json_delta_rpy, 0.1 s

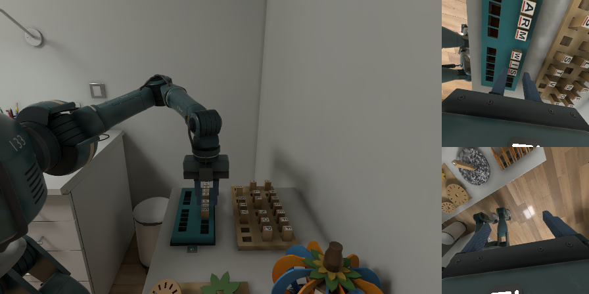R 373 -361 290, 0 0 -100, 0 -100 0, 110. L 406 281 59, 1 -1 -100, 97 26 1, 32. Base. Camera 564 -266 432, -20 91 -36, 97 22 1

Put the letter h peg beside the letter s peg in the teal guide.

{"left": {"position": {"x": 8.2, "y": 13.5, "z": 2.3}}}
